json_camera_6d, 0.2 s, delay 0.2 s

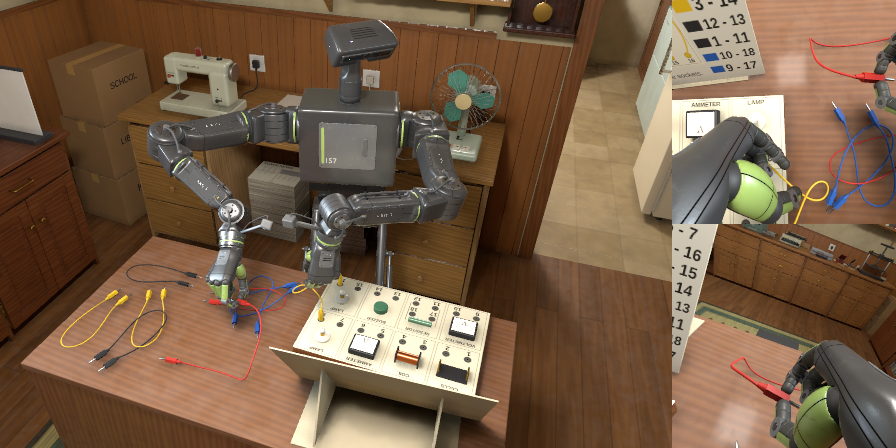R -234 195 1316, 24 92 32, -41 39 -82, 1, tips 17 36 106, 18 57 108, 6 45 62, -11 43 56, -22 42 51. L -71 124 1348, -32 25 91, -4 -97 25, 11, tips 15 -28 124, 15 -65 125, 6 -43 74, -10 -40 66, -21 -39 59. Base. Camera 1827, 1 -82 -58
{"right": {"position": [-0.234, 0.195, 1.316], "rotation": [0.879, -0.063, -0.473, -0.415, 0.389, -0.822], "gripper": 0.001, "thumb": [0.017, 0.036, 0.106], "index": [0.018, 0.057, 0.108], "middle": [0.006, 0.045, 0.062], "ring": [-0.011, 0.043, 0.056], "little": [-0.022, 0.042, 0.051]}, "left": {"position": [-0.071, 0.124, 1.348], "rotation": [-0.947, -0.043, -0.317, -0.042, -0.966, 0.254], "gripper": 0.011, "thumb": [0.015, -0.028, 0.124], "index": [0.015, -0.065, 0.125], "middle": [0.006, -0.043, 0.074], "ring": [-0.010, -0.040, 0.066], "little": [-0.021, -0.039, 0.059]}, "base": [0.000, 0.000, 0.000]}

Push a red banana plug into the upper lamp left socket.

{"right": {"position": [-0.214, 0.189, 1.322], "rotation": [0.877, -0.107, -0.468, -0.396, 0.391, -0.831], "gripper": 0.000, "thumb": [0.020, 0.047, 0.100], "index": [0.021, 0.047, 0.101], "middle": [0.006, 0.045, 0.063], "ring": [-0.011, 0.043, 0.056], "little": [-0.022, 0.042, 0.051]}, "left": {"position": [-0.102, 0.140, 1.307], "rotation": [-0.679, 0.199, -0.707, -0.232, -0.971, -0.052], "gripper": 0.011, "thumb": [0.016, -0.028, 0.124], "index": [0.015, -0.066, 0.125], "middle": [0.006, -0.043, 0.074], "ring": [-0.010, -0.040, 0.066], "little": [-0.021, -0.039, 0.059]}, "base": [0.000, 0.000, 0.000]}
